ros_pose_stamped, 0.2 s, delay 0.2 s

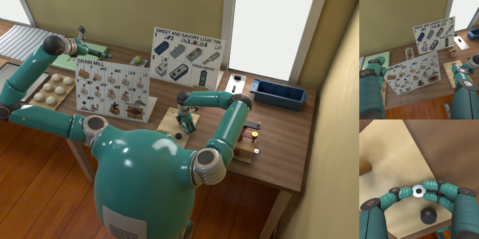R 420 4 10, -1 -1 -100, -50 -86 1, 17, tips 0 -19 129, 12 14 131, -12 15 131. L 341 366 512, 79 -7 -61, -22 -96 -18, 126, tips 0 75 145, 12 -74 147, -12 -74 147. Base. Camera -520 -388 1338, 58 26 -77, 36 -93 -4
right_pose: {position: {x: 0.4204, y: 0.0037, z: 0.0098}, orientation: {x: 0.966, y: -0.260, z: -0.002, w: 0.005}}
right_gripper: {position: 0.0169}
right_thumb: {thumb_x: 0.0000, thumb_y: -0.0193, thumb_z: 0.1292}
right_index: {index_x: 0.0115, index_y: 0.0144, index_z: 0.1306}
right_middle: {middle_x: -0.0115, middle_y: 0.0149, middle_z: 0.1311}
left_pose: {position: {x: 0.3411, y: 0.3656, z: 0.5118}, orientation: {x: -0.887, y: 0.142, z: -0.439, w: 0.032}}
left_gripper: {position: 0.1261}
left_thumb: {thumb_x: 0.0000, thumb_y: 0.0751, thumb_z: 0.1454}
left_index: {index_x: 0.0115, index_y: -0.0741, index_z: 0.1465}
left_middle: {middle_x: -0.0115, middle_y: -0.0741, middle_z: 0.1465}
base: {forward: 0.0000, left: 0.0000, turn_left: 0.000}

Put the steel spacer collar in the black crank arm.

right_pose: {position: {x: 0.4212, y: 0.0039, z: 0.0456}, orientation: {x: 0.966, y: -0.260, z: -0.002, w: 0.004}}
right_gripper: {position: 0.0016}
right_thumb: {thumb_x: 0.0000, thumb_y: -0.0159, thumb_z: 0.1279}
right_index: {index_x: 0.0115, index_y: 0.0113, index_z: 0.1294}
right_middle: {middle_x: -0.0115, middle_y: 0.0108, middle_z: 0.1291}
left_pose: {position: {x: 0.3409, y: 0.3655, z: 0.5121}, orientation: {x: -0.887, y: 0.142, z: -0.439, w: 0.031}}
base: {forward: -0.0001, left: 0.0001, turn_left: 0.000}
